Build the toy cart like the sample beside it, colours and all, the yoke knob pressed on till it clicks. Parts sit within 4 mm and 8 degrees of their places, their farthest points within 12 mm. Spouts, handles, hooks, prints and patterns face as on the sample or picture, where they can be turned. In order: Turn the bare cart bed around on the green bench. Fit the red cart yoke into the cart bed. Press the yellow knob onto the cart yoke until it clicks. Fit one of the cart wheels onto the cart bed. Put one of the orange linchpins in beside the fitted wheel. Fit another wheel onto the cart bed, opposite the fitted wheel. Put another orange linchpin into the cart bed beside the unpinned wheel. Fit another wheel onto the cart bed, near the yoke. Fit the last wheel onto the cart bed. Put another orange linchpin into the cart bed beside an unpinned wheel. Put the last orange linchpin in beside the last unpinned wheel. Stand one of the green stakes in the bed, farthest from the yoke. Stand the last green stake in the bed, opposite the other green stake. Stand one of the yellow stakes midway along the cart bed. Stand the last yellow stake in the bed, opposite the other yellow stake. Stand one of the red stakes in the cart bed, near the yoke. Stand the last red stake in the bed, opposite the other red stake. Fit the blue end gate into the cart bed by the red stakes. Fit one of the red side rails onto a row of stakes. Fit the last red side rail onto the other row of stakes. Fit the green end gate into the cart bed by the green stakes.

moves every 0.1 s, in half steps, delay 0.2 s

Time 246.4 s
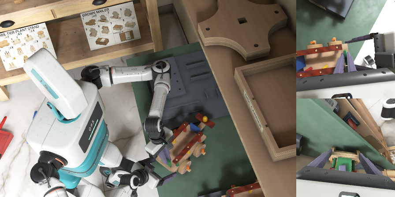C554 R470883424549570552427500568110e405813325 L474870425512598487432499427019e475813508

L500450502
R498498498 L504438506500500500540
R492490492 L517432517500500500540
R487482485 L531434532500500500524
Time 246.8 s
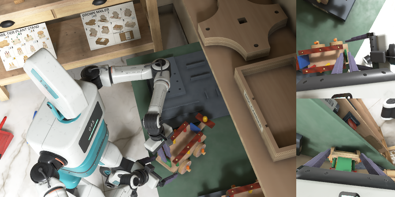C554 R470883424549570552427500568128e405813325 L474862426513598487432499427029e475809508

R481474481 L546448548
R475468475 L557462561
R470458466 L557472561
R464448460 L550478552
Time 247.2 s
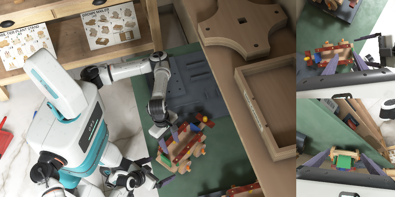C554 R467878421549570552427500568128e401810322 L482849434513598487432499427059e474803514

R462448462 L534486536502500500500
R466454466 L523492521
R477468475 L511496511
R487480487 L504498504
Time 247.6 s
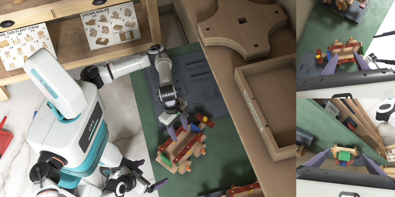C554 R459867412549570552427500568128e388802316 L491845444512598487431499427064e472802523

R492490494 L502500502
hold
R500500498 L500500500
hold
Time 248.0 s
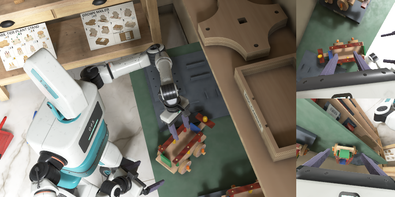C554 R456863409549570552427500568128e381800314 L492844445512598487432499427064e472802524

hold
hold
hold
hold
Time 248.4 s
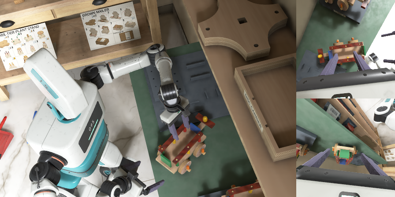C554 R456863409549570552427500568128e380800314 L492844445512598487432499427064e472802524

hold
hold
hold
hold
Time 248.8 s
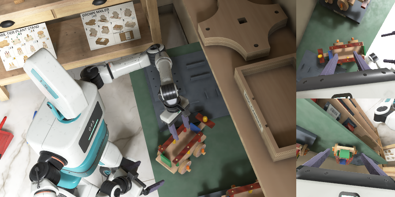C554 R456863409549570552427500568128e380800314 L492844445512598487432499427064e472802524

done
